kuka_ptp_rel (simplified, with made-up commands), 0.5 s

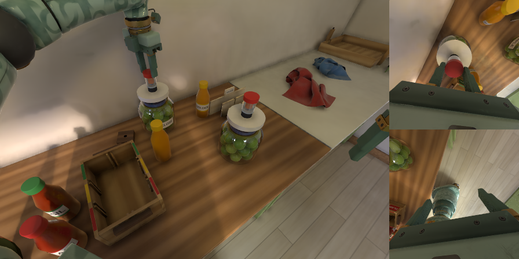R joints 142 51 -116 116 -97 105 -154, 423 -235 279, 0 0 -100, 0 -100 0, 110. L joints 116 40 -101 61 140 -116 41, 612 351 247, 2 0 -100, -30 -96 -1, 42. Torso joints 276. Base. Head 20 46. Camera 165 27 513, 66 24 -72, 34 -94 0

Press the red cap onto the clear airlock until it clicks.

R: PTP_REL {A1 0.03, A2 -0.20, A3 0.03, A4 -0.27, A5 0.07, A6 0.10, A7 -0.14}
L: PTP_REL {A1 -0.62, A2 -0.05, A3 0.24, A4 -0.35, A5 -0.56, A6 0.48, A7 -0.53}
L: GRIP(31.8)
SET_torso({t1 -0.9})
